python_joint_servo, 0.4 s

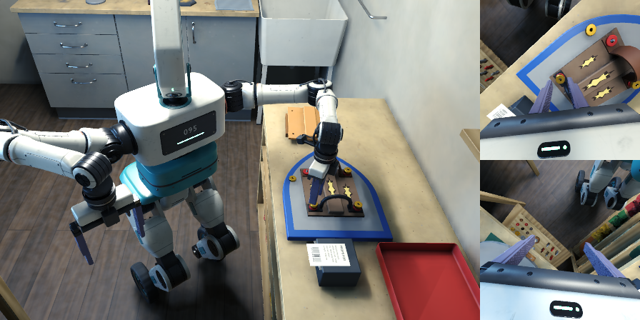R joints -8 123 27 109 -54 93 -150, 359 -359 1004, 0 0 -100, 0 100 0, 128. L joints 100 50 -88 96 -82 99 -110, 479 264 893, 0 -1 -100, -40 92 -1, 39. Torso joints 238. Base. Camera 1015 -493 1829, -58 47 -66, 61 79 2
right.servo_j([-0.148, 2.144, 0.472, 1.902, -0.943, 1.630, -2.610])
right.gripper.move(0.128)
left.servo_j([1.753, 0.876, -1.539, 1.674, -1.431, 1.722, -1.922])
left.gripper.move(0.039)
torso.move(0.238)
base.move(0.000, 0.000, 0.000)

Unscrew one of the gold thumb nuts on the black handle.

right.servo_j([-0.148, 2.144, 0.472, 1.901, -0.943, 1.630, -2.610])
left.servo_j([1.724, 0.878, -1.554, 1.689, -1.459, 1.695, -1.915])
